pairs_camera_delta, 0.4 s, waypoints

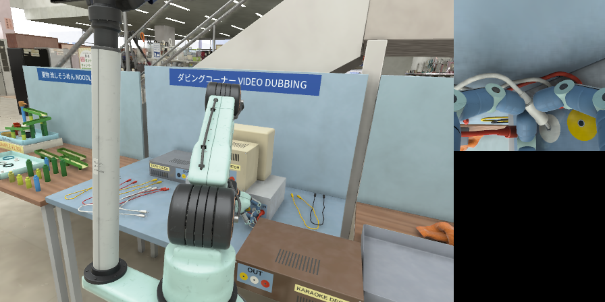R 113 281 1144, 55 68 48, 12 -63 77, 8, tips 0 -12 131, 13 5 132, -10 3 130. Base. Camera 622, 4 -96 -29

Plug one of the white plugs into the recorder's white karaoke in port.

position x=+1 y=-15 z=-4 rotation rx=+8.5 ry=-12.0 rz=-11.7 grip=-8 thumb thumb_x=+0 thumb_y=+6 thumb_z=-4 index index_x=-13 index_y=-5 index_z=-8 middle middle_x=+9 middle_y=-3 middle_z=-6 | base forward=+0 left=+0 turn_left=+0.0
